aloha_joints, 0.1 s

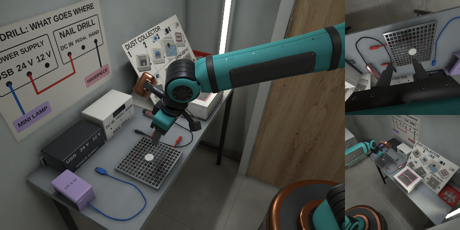R joints -8 2 105 -9 56 26, 730 62 105, 32 -9 -94, 25 97 -1, 52. Camera 564 585 621, 18 -76 -63, -97 -23 -1
[-0.135, 0.030, 1.832, -0.158, 0.972, 0.453, 0.47]

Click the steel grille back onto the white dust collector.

[-0.188, 0.053, 1.814, -0.167, 0.973, 0.507, 0.47]
